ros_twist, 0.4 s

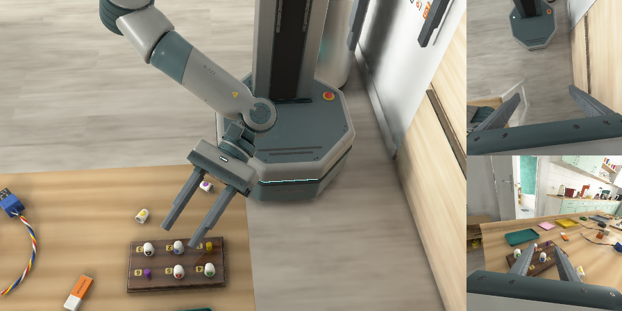R 842 -356 66, 73 -59 -35, -63 -78 -1, 52. L 556 52 249, 0 0 -100, 0 100 0, 128. Camera 1224 -287 797, -60 4 -80, 6 100 0

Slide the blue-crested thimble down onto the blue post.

right_twist: {linear: {x: -0.067, y: 0.055, z: 0.098}, angular: {x: 0.00, y: 0.00, z: 0.00}}
right_gripper: {position: 0.075}
left_twist: {linear: {x: 0.000, y: 0.000, z: 0.000}, angular: {x: 0.00, y: 0.00, z: 0.00}}
left_gripper: {position: 0.128}
